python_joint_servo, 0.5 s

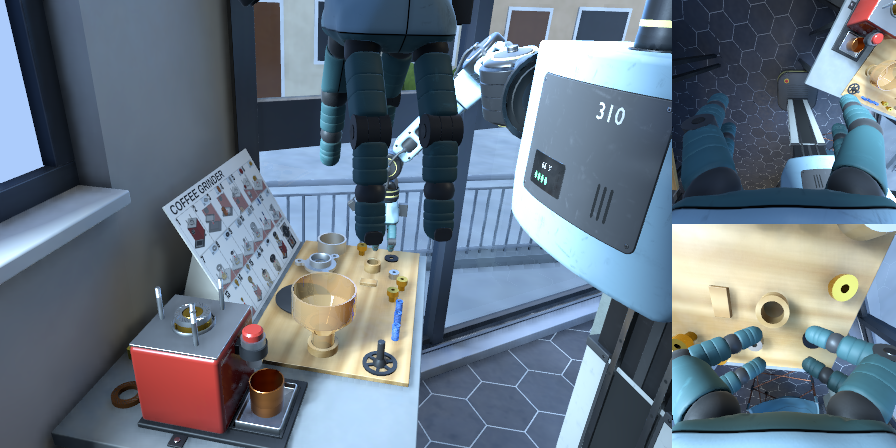R joints 75 115 -127 96 -87 40 -99, 148 -592 55, 0 1 -100, -24 -97 -1, 37, tips 19 -27 111, 19 27 111, -19 27 111, -19 -27 111. L joints 142 42 -109 106 -50 97 -30, 382 151 506, 0 0 -100, 0 -100 0, 112, tips 19 66 131, 19 -66 131, -19 -66 131, -19 66 131. Torso joints 784. Base. Camera 460 435 605, -17 -89 -42, -98 17 3
right.servo_j([1.316, 1.999, -2.211, 1.674, -1.516, 0.695, -1.721])
right.gripper.move(0.037)
right.move_thumb(0.019, -0.027, 0.111)
right.move_index(0.019, 0.027, 0.111)
right.move_middle(-0.019, 0.027, 0.111)
right.move_ring(-0.019, -0.027, 0.111)
left.servo_j([2.475, 0.741, -1.899, 1.855, -0.866, 1.698, -0.521])
left.gripper.move(0.112)
left.move_thumb(0.019, 0.066, 0.131)
left.move_index(0.019, -0.066, 0.131)
left.move_middle(-0.019, -0.066, 0.131)
left.move_ring(-0.019, 0.066, 0.131)
torso.move(0.784)
base.move(0.000, 0.000, 0.000)

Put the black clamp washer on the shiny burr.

right.servo_j([1.438, 1.887, -2.508, 1.401, -1.200, 0.548, -2.004])
right.gripper.move(0.038)
right.move_index(0.019, 0.027, 0.112)
left.servo_j([2.474, 0.743, -1.901, 1.857, -0.868, 1.697, -0.521])
torso.move(0.785)
